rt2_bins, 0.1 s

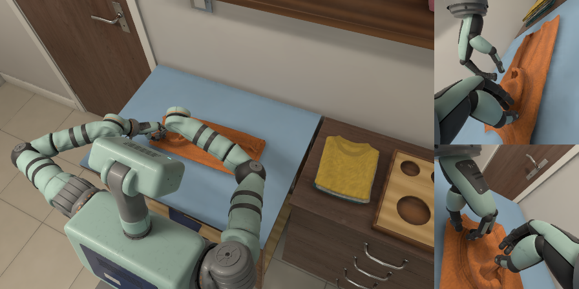R 512 210 84, 4 4 -100, 71 70 5, 10, tips 12 28 104, 18 51 105, 4 51 105. L 465 265 46, 17 -12 -98, -80 56 -21, 11, tips 13 -28 104, 18 -51 105, 3 -51 105. Base. Camera -57 -369 1125, 45 32 -83, 46 -88 -10

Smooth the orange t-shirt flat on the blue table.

0 128 129 124 128 128 128 223 128 128 128 128 128 128 128 128 128 128 127 123 128 128 128 220 128 128 128 128 128 128 128 128 128 128 128 128
